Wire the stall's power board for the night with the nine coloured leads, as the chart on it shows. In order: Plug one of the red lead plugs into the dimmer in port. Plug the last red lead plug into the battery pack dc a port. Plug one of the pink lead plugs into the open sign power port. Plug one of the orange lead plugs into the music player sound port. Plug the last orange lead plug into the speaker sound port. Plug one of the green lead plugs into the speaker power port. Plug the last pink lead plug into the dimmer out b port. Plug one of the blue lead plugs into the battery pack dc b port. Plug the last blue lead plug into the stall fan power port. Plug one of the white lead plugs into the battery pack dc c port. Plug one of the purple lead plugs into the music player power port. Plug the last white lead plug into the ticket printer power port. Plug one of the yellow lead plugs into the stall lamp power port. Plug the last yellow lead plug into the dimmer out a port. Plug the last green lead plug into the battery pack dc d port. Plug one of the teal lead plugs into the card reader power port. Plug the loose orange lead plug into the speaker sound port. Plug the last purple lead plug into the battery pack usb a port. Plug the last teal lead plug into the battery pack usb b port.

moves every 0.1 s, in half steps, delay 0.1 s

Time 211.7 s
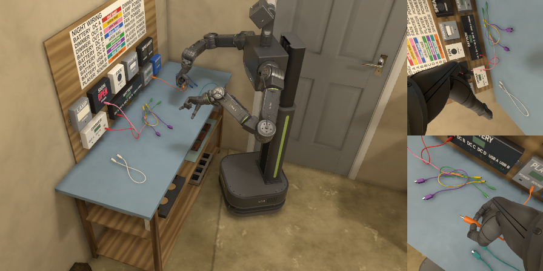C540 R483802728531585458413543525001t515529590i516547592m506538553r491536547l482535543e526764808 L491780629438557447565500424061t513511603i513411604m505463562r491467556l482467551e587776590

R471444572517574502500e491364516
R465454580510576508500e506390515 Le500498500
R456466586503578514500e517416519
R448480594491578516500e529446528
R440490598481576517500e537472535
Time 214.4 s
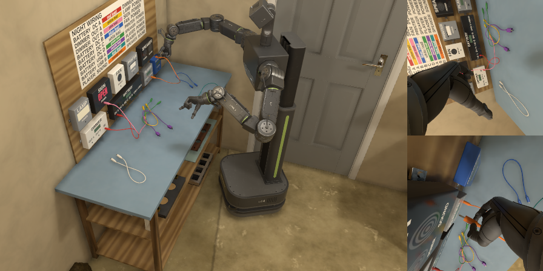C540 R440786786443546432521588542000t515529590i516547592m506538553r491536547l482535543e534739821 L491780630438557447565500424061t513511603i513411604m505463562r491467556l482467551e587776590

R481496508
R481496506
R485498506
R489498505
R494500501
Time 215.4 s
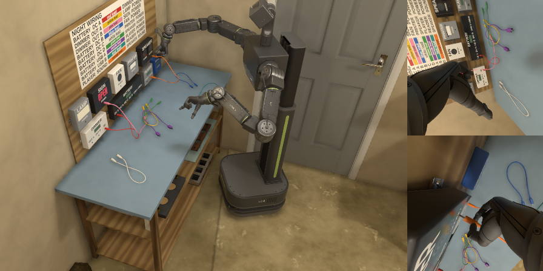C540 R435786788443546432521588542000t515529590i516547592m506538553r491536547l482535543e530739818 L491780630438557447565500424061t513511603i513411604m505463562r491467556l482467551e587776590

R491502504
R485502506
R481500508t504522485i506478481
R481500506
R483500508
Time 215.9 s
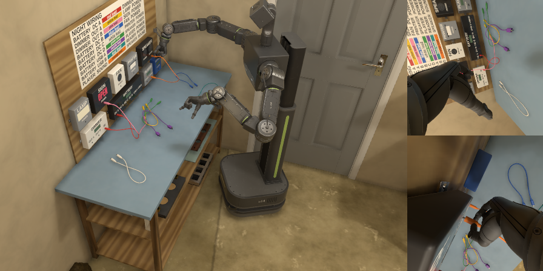C540 R433786788443547433521588543000t514530590i515547592m506538553r491536547l482535543e528739816 L491780629438557447565500424061t513511603i513411604m505463562r491467556l482467551e587776590

R481500506
hold
R489500505
R497498503
R500500502
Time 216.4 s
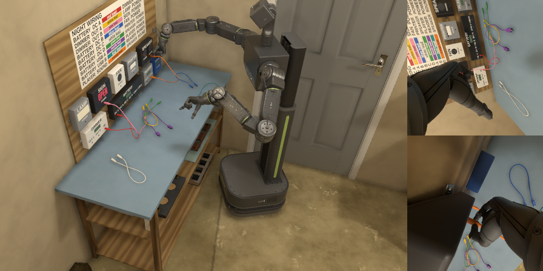C540 R431786789443547433521588543000t512530590i515547592m506538553r491536547l482535543e526740814 L491780629438557447565500424061t513511603i513411604m505463562r491467556l482467551e587776590

R504500501
R508500498
hold
hold
Rt504522484i505479482
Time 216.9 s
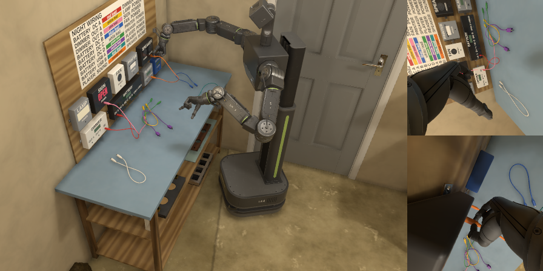C540 R431786789443547433521588543000t514529590i515547592m506538553r491536547l482535543e527740815 L491780630438557447565500424061t513511603i513411604m505463562r491467556l482467551e587776590

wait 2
Rt502512493i503488492 Lt500495501i500505501
Rt499500500i500499500 Lt500491500i500510498
R504498499t500499500i500501500 Lt500489496i500511496
Rt500499500i500502500 Lt500487489i500512489
Rt501499500i500502500 Lt500488487i500511488
Rt500498500i499502500 Lt500489490i500510491
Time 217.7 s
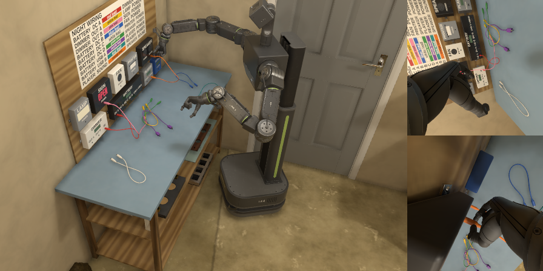C540 R432786789443547433521588543003t513527590i515548592m506538553r491536547l482535543e527740815 L491780630438557447565500424041t513498600i513425600m505463562r491467556l482467551e587776590

Rt500492501i499510499m500499504r500500502l500498502 Lt501489495i501510496
Rt499487500i498513499m500499506r500499503l500499502 Lt501490498i501510499
Rt500492500i499510500m500498506r500498504l501498504 Lt501490500
Rm499500505r500499505l500499502 Lt500495499i501505499m500500499r500499499l500500499
Rt500501500i500501500m499500504r500500503 Lt499504500i500501500m500501500r500499500
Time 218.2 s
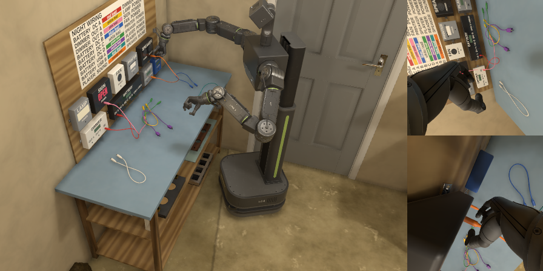C540 R432786789443547433521588543020t513516591i514561591m506536558r491534550l482534545e527740815 L491780630438557447565500424016t514481590i514441591m505463562r491467556l482467551e587776590

Rt500501500r500501503l500500501 Lt500502500i500502501m500500501
Rr500500502 Lt500499500m500500501
Rl501500501
Rl501500501 Lt501496500i500501500
Rr500500501l500500501 Lt501492497i502509496m500500499r500500499
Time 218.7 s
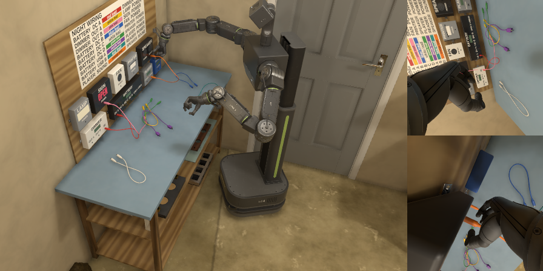C540 R432786789443547433521588543019t513517591i514562591m505536562r492534555l482533547e527740815 L491780630438557447565500424013t514480590i514444592m505464563r491466556l482467550e587776590

Rl500500501 Lt500498500i500501500r500501500
Rl500500501 Lt501495499i501505498r500500499
R506498499l500500501 L503500497502498500500t500502502i499496502r500500501
R510498500l500500501 L505502495506492501500t500502501m500500501
R518496500 L508504488515484501500
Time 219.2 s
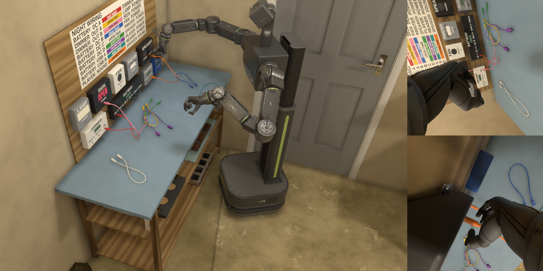C540 R432786789443547433521588543019t513517591i514562591m505536562r492534555l482533549e527740815 L491780630438558447565500424005t515474590i515448590m505464562r491466555l482467550e587776590

R527494502 L510508479524474499500
R538490506l501500501 L513512468534462498500
R546488514 L517514457543452500500
R556484522t500502500 L521516446550444503500
R565478524500498500500t501507498i501493498m500500499r500500499l500500499 L523518439552438504500r500500499
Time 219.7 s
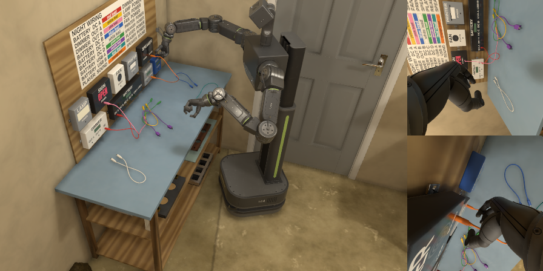C540 R437785790442547433521588543019t513517591i514562591m505536562r492534556l482533550e533739820 L493783625449568447579512440010t514477591i515445592m505464563r492466556l482467550e589779591

R569480505504494499500t500502500i500498500m500500501r500499500l500499500 L524520433552434504500
R563490469508488498500t500502499i500497499l500499500 L525520429552432504500e520526514
R553506426514482497500t501511497i502490496m500500499r500500498l500500499e507492503 L524520427551432507500e522500497
R542522388518474496500t500501501i500498501m500501500r500501500l500501500e478490485 L524520427549434507500e524472480
R539532364522470497500t501506498i501493498m500500499r500501499l500501499 L524518427547434508500e524452470
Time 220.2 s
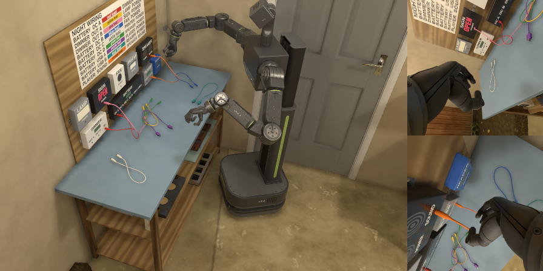C540 R450783787446550432519586547011t514523589i515556590m505536562r492533555l482532550e542739826 L498787611470586459595529490010t514477591i515445592m505464563r492466555l482467550e595784594

R543536357524464499500t500495502i499505503m500500501r500500501l500500501 L524516427545434508500e521444466
R555536362525460501500 L525516431545434510500e521438466
R571536371527456502500 L526516433545432510500e517434467
R591534387528452504500 L526514435544432513500e514434472
R611532409528450508500 L526514435542432513500e511434475
